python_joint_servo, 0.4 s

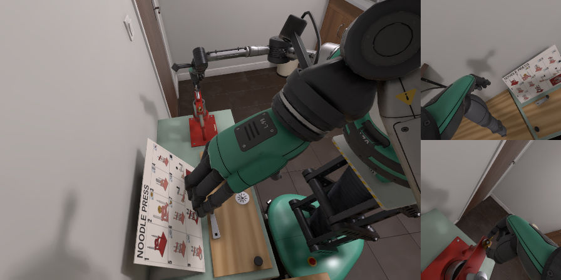R joints 73 67 -62 75 43 -92 87, 529 -575 238, 2 0 -100, 13 -99 0, 10, tips 7 28 124, 17 63 125, 6 43 74, -10 40 66, -21 39 60. L joints 107 33 -51 88 67 -112 43, 512 155 562, 0 0 -100, -100 0 0, 96, tips 15 12 123, 21 -106 124, 4 -106 125, -13 -107 122, -28 -104 102. Torso joints 289. Base. Camera 553 306 837, -4 -66 -75, -98 17 -9
right.servo_j([1.266, 1.161, -1.086, 1.312, 0.744, -1.613, 1.512])
right.gripper.move(0.010)
right.move_thumb(0.007, 0.028, 0.124)
right.move_index(0.017, 0.063, 0.125)
right.move_middle(0.006, 0.043, 0.074)
right.move_ring(-0.010, 0.040, 0.066)
right.move_little(-0.021, 0.039, 0.060)
left.servo_j([1.861, 0.580, -0.898, 1.541, 1.165, -1.955, 0.756])
left.gripper.move(0.096)
left.move_thumb(0.015, 0.012, 0.123)
left.move_index(0.021, -0.106, 0.124)
left.move_middle(0.004, -0.106, 0.125)
left.move_ring(-0.013, -0.107, 0.122)
left.move_little(-0.028, -0.104, 0.102)
torso.move(0.289)
base.move(0.000, 0.000, 0.000)

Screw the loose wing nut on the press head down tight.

right.servo_j([1.267, 1.161, -1.085, 1.313, 0.743, -1.618, 1.513])
right.gripper.move(0.018)
right.move_thumb(0.024, 0.025, 0.124)
right.move_index(0.012, 0.073, 0.125)
right.move_middle(0.006, 0.043, 0.073)
left.servo_j([1.861, 0.581, -0.898, 1.542, 1.166, -1.955, 0.756])
